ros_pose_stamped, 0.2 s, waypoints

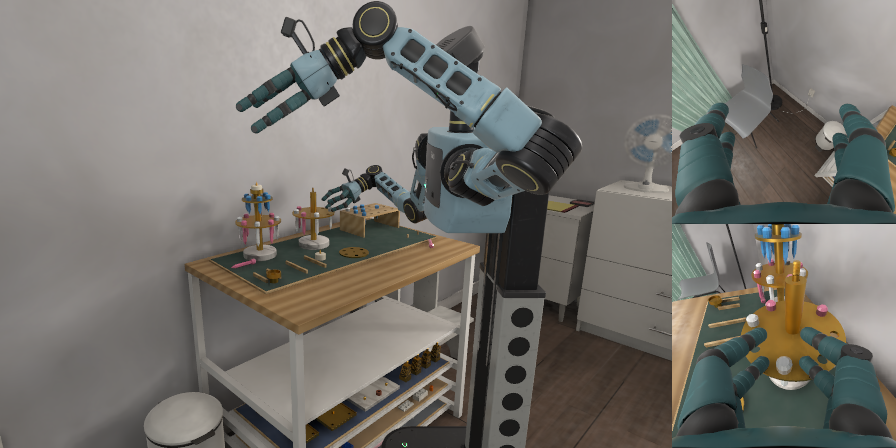R 394 -573 173, 82 40 -41, 44 -90 -1, 34, tips 18 -25 131, 19 25 131, -19 26 131, -19 -25 131. L 484 428 567, 84 0 -54, 0 -100 0, 112, tips 19 66 131, 19 -66 131, -19 -66 131, -19 66 131. Base. Camera 357 1202 606, 1 -96 -28, -100 -1 0
right_pose: {position: {x: 0.3938, y: -0.5730, z: 0.1729}, orientation: {x: -0.819, y: -0.187, z: -0.528, w: 0.124}}
right_gripper: {position: 0.0340}
right_thumb: {thumb_x: 0.0185, thumb_y: -0.0251, thumb_z: 0.1308}
right_index: {index_x: 0.0186, index_y: 0.0250, index_z: 0.1312}
right_middle: {middle_x: -0.0186, middle_y: 0.0256, middle_z: 0.1310}
right_ring: {ring_x: -0.0186, ring_y: -0.0253, ring_z: 0.1312}
left_pose: {position: {x: 0.4843, y: 0.4281, z: 0.5665}, orientation: {x: 0.879, y: 0.000, z: 0.477, w: 0.001}}
left_gripper: {position: 0.1117}
left_thumb: {thumb_x: 0.0186, thumb_y: 0.0661, thumb_z: 0.1310}
left_index: {index_x: 0.0186, index_y: -0.0661, index_z: 0.1310}
left_middle: {middle_x: -0.0186, middle_y: -0.0661, middle_z: 0.1310}
left_ring: {ring_x: -0.0186, ring_y: 0.0661, ring_z: 0.1310}
base: {forward: 0.0000, left: 0.0000, turn_left: 0.000}

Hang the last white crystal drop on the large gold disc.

right_pose: {position: {x: 0.3920, y: -0.5843, z: 0.1940}, orientation: {x: -0.830, y: -0.178, z: -0.514, w: 0.123}}
right_gripper: {position: 0.0331}
right_thumb: {thumb_x: 0.0185, thumb_y: -0.0253, thumb_z: 0.1313}
right_index: {index_x: 0.0186, index_y: 0.0240, index_z: 0.1312}
right_middle: {middle_x: -0.0186, middle_y: 0.0246, middle_z: 0.1310}
right_ring: {ring_x: -0.0186, ring_y: -0.0243, ring_z: 0.1312}
left_pose: {position: {x: 0.4844, y: 0.4282, z: 0.5665}, orientation: {x: 0.879, y: 0.000, z: 0.477, w: 0.001}}
base: {forward: 0.0001, left: 0.0001, turn_left: 0.000}
